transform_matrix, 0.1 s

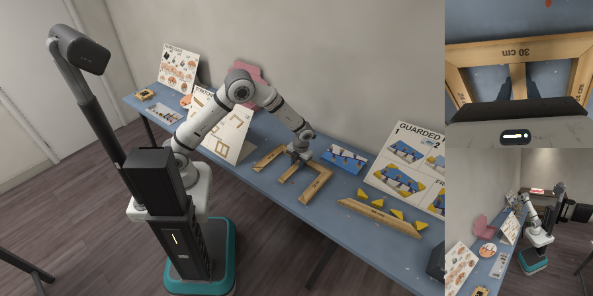R 158 -552 876, 0 -1 -100, -69 -73 1, 29. Base. Camera -620 -291 1758, 72 9 -69, 5 -100 -7
matrix: 0.726 -0.688 0.000 0.158 -0.688 -0.726 -0.008 -0.552 0.006 0.006 -1.000 0.876; gripper: 0.029
base: 0.000 0.000 0.000

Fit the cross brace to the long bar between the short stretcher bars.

matrix: 0.725 -0.688 0.000 0.159 -0.688 -0.725 -0.008 -0.553 0.006 0.006 -1.000 0.874; gripper: 0.039
